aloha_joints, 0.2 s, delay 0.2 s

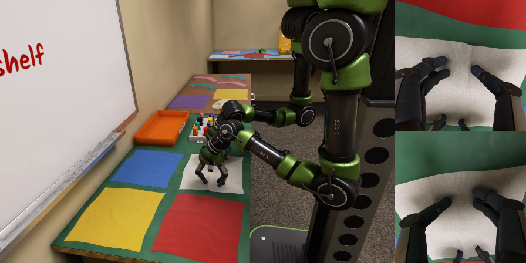R joints -32 -13 122 -22 -75 -147, 391 -70 16, -1 0 -100, -100 3 1, 33, tips 0 -23 143, 12 27 146, -12 28 146. L joints -28 -16 124 -20 -73 -150, 386 98 16, 0 0 -100, 100 4 0, 36, tips 0 26 144, 12 -29 146, -12 -24 145. Torso joints 599. Base. Camera 252 822 614, 22 -86 -46, -98 -21 -6
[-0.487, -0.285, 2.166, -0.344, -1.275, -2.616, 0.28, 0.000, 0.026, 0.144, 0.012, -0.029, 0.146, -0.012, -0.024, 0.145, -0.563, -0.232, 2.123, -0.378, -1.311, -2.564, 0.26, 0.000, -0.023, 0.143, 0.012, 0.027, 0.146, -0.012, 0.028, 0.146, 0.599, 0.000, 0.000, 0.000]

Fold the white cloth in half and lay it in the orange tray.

[-0.488, -0.286, 2.168, -0.344, -1.279, -2.615, 0.06, 0.000, 0.012, 0.140, 0.012, -0.013, 0.143, -0.012, -0.012, 0.143, -0.563, -0.231, 2.119, -0.378, -1.309, -2.563, 0.24, 0.000, -0.025, 0.146, 0.012, 0.026, 0.147, -0.012, 0.024, 0.146, 0.599, 0.000, 0.000, 0.000]
